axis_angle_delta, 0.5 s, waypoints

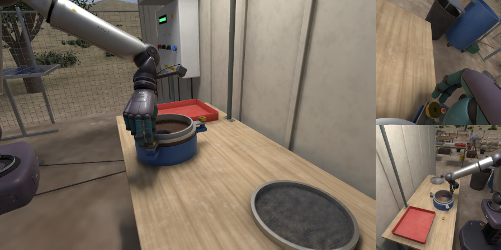R 439 -180 906, 1 -1 -100, -65 -76 0, 34, tips 15 22 124, 24 71 125, 7 71 125, -10 40 66, -22 39 60. Base. Camera 243 -674 1162, 50 77 -39, 83 -56 -4

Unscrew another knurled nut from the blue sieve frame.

position: 0.0 0.1 -0.3; rotation: 0.02 0.00 -1.00 36.5; gripper: 3.4; thumb: 0.0 0.0 0.0; index: 0.0 0.0 0.0; middle: 0.0 0.0 0.0; ring: 0.0 0.0 0.0; little: 0.0 0.0 -0.1
base: 0.0 0.0 0.0
